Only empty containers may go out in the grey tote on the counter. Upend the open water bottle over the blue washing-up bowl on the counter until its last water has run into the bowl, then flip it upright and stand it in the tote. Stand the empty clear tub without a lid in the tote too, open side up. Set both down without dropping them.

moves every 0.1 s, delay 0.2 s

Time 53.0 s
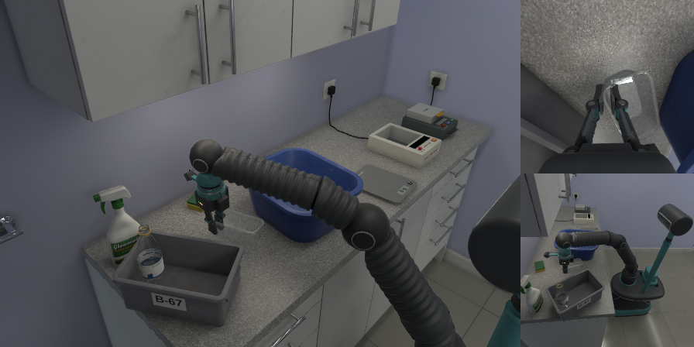C532 R470674462502599514571489569009e557646426

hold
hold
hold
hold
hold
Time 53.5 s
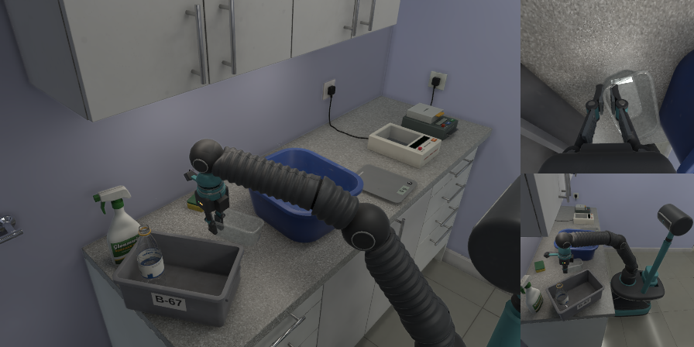C532 R470674462502599514571489569009e557646426

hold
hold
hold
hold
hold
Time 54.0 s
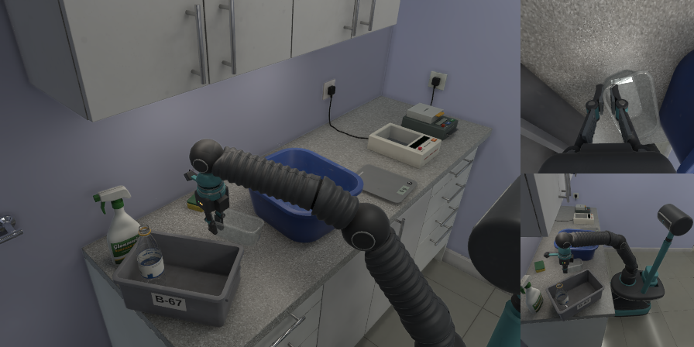C532 R470674462502599514571489569009e557646426

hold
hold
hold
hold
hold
